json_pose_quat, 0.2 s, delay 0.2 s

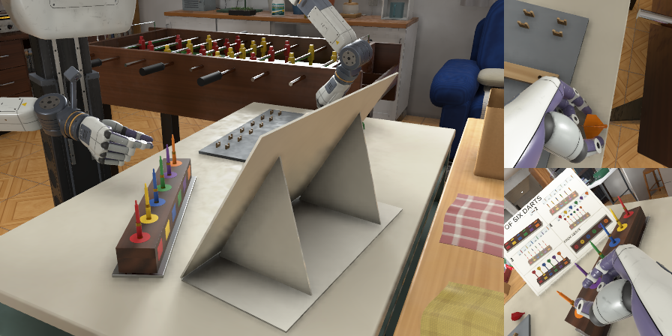R 410 -17 105, 44 85 -28, 89 -46 0, 7, tips 15 31 124, 15 63 126, 7 43 74, -10 40 66, -22 39 59. L 300 679 24, -22 61 -76, 53 73 44, 20, tips 15 -22 125, 15 -71 126, 6 -43 74, -10 -40 66, -22 -39 59. Base. Camera 1279 -425 448, -72 57 -40, 62 78 0
{"right": {"position": [0.410, -0.017, 0.105], "rotation": [0.314, -0.684, -0.414, -0.512], "gripper": 0.007, "thumb": [0.015, 0.031, 0.124], "index": [0.015, 0.063, 0.126], "middle": [0.007, 0.043, 0.074], "ring": [-0.010, 0.040, 0.066], "little": [-0.022, 0.039, 0.059]}, "left": {"position": [0.300, 0.679, 0.024], "rotation": [0.192, -0.228, -0.910, -0.289], "gripper": 0.020, "thumb": [0.015, -0.022, 0.125], "index": [0.015, -0.071, 0.126], "middle": [0.006, -0.043, 0.074], "ring": [-0.010, -0.040, 0.066], "little": [-0.022, -0.039, 0.059]}, "base": [0.000, 0.000, 0.000]}

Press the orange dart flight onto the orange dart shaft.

{"right": {"position": [0.411, -0.016, 0.105], "gripper": 0.008, "index": [0.016, 0.063, 0.126], "ring": [-0.010, 0.040, 0.065], "little": [-0.021, 0.039, 0.059]}, "left": {"position": [0.300, 0.680, 0.022], "rotation": [0.191, -0.227, -0.910, -0.291], "gripper": 0.011, "thumb": [0.015, -0.028, 0.125], "index": [0.015, -0.064, 0.126], "middle": [0.006, -0.043, 0.073], "ring": [-0.010, -0.041, 0.066], "little": [-0.021, -0.040, 0.059]}}
